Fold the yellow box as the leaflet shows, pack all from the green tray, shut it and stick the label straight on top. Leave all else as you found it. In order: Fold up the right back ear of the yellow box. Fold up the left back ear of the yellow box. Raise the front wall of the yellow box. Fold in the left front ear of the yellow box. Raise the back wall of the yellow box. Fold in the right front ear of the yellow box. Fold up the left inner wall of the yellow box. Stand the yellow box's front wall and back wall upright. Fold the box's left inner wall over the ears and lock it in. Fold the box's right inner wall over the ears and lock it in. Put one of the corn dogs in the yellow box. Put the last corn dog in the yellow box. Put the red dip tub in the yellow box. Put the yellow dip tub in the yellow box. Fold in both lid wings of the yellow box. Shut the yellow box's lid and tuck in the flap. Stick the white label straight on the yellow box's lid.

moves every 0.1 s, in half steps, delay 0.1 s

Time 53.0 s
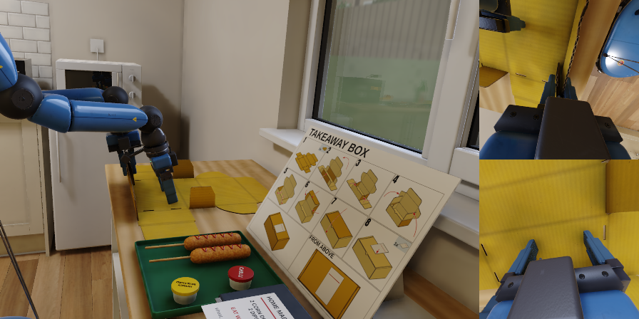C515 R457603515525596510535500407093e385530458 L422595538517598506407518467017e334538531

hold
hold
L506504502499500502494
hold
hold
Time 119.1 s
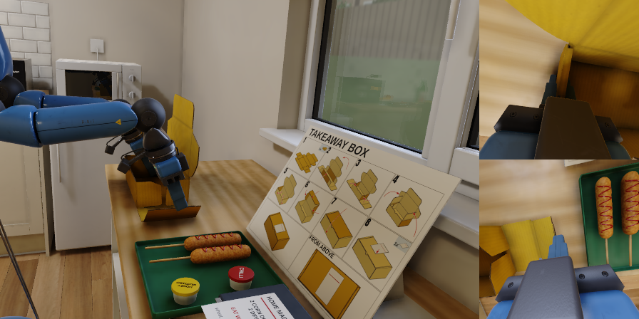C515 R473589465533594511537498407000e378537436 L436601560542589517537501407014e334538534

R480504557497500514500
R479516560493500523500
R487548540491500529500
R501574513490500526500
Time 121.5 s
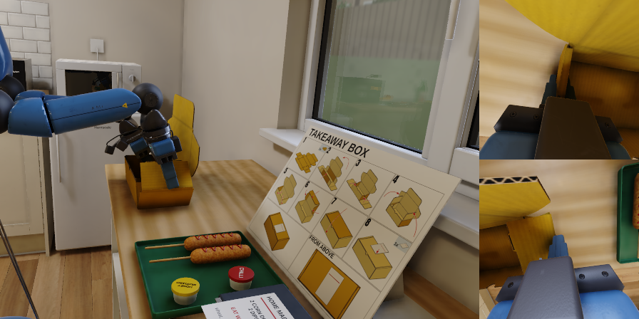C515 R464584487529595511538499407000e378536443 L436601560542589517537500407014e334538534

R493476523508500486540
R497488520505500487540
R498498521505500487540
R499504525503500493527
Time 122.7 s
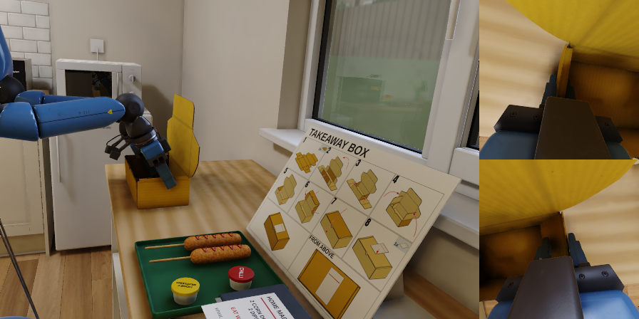C515 R460589502544588517538499407031e371538443 L436601560542589517537500407014e334538534

R501536496
R501540496
R504542495
R504542495
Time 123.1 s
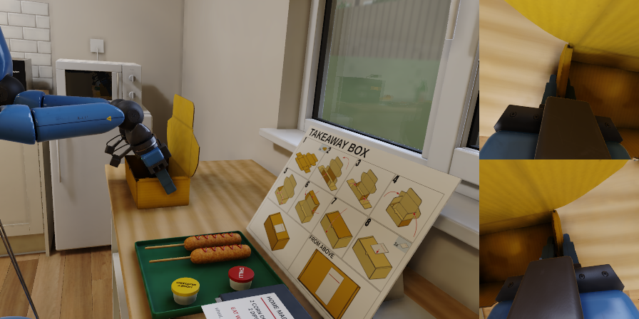C515 R461593500544588518538500408018e371538442 L436601560542589517537500407014e334538534

R503540497499500502500
R503528497499500502506
hold
R503512499497500501505
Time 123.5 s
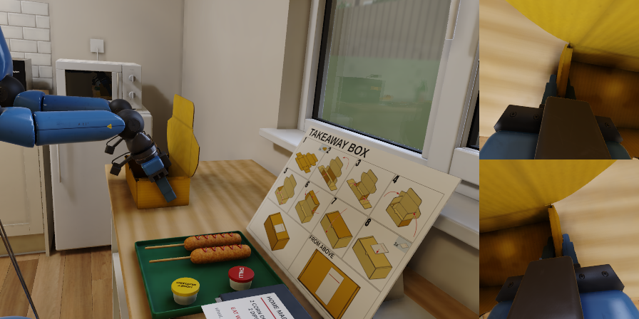C515 R461599500544588518538500408016e372538443 L436601560542589517537500407014e334538534

hold
hold
hold
hold
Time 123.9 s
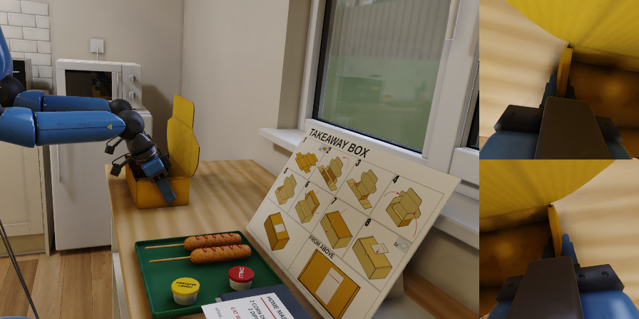C515 R461599500544588518538500408015e372538443 L436601560542589517537500407014e334538534

hold
hold
hold
R503510497500500500504
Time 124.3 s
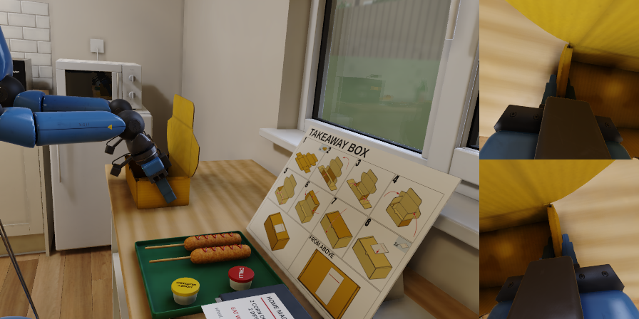C515 R461599500544588518538500408015e372538443 L436601560542589517537500407014e334538534

hold
hold
R503512497
R503512497499500502504
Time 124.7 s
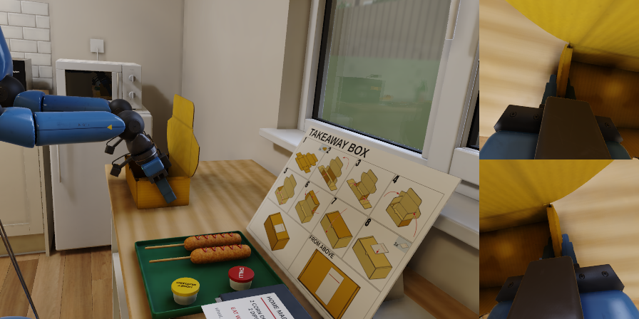C515 R461599500544588518538500408014e372538443 L436601560542589517537500407014e334538534

R503514497
R503522497
R503528497
R503534497
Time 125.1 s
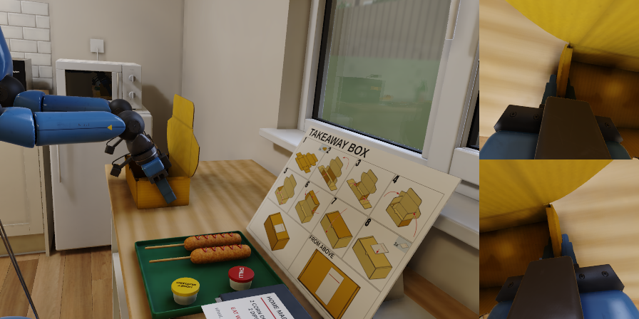C515 R461599500544588518538500408014e372538443 L436601560542589517537500407014e334538534

R503540497
R503544497
R503546497
hold
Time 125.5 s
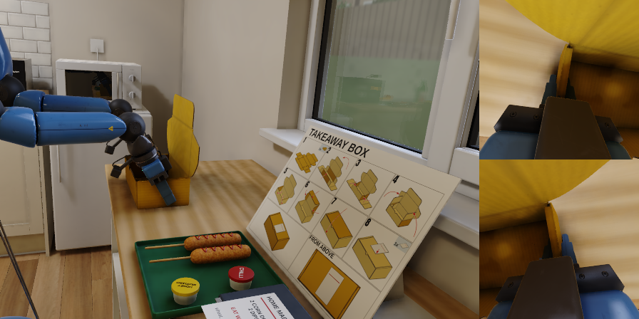C515 R461601500542589517538500407014e373537443 L436601560542589517537500407014e335538534

hold
hold
hold
R504516500501500496510 L500506500501502498510
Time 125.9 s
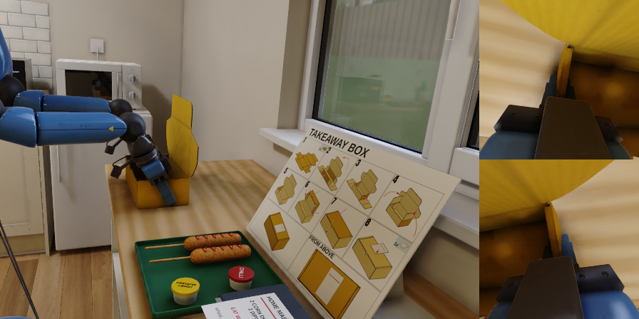C515 R461601500542589517538500407014e373537444 L436601560542589517537500407014e335538534

R506494502501500496522 L504492501501502498522
R506490502 L507488503
L502490501
R496494499
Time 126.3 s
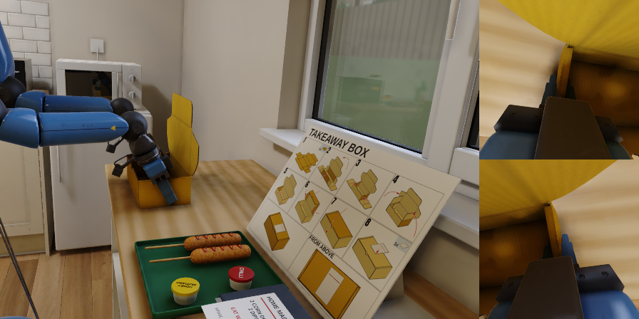C515 R462600500542589517538500408014e372538443 L437600560542589517537500407015e334539534

hold
hold
R504496501 L502498501
R504472501 L502474501
